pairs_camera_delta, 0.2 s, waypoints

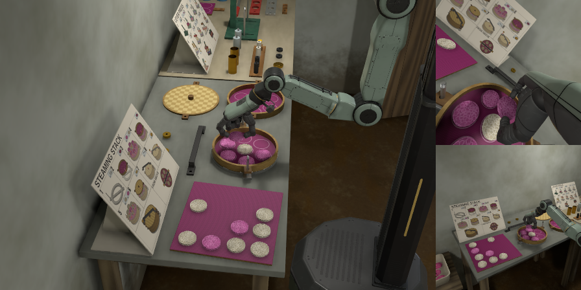R 68 -30 1939, 0 80 59, -100 -3 4, 31, tips 21 22 133, 21 91 133, 8 54 76, -14 51 67. Base. Camera 1214, 0 -80 -60

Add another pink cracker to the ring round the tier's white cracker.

position x=+20 y=-14 z=+52 rotation rx=+0.3 ry=+0.1 rz=-0.3 grip=-16 thumb thumb_x=+0 thumb_y=+6 thumb_z=-1 index index_x=+1 index_y=-6 index_z=-1 middle middle_x=+0 middle_y=-1 middle_z=+0 ring ring_x=+0 ring_y=-1 ring_z=+1 | base forward=+0 left=+0 turn_left=-0.1
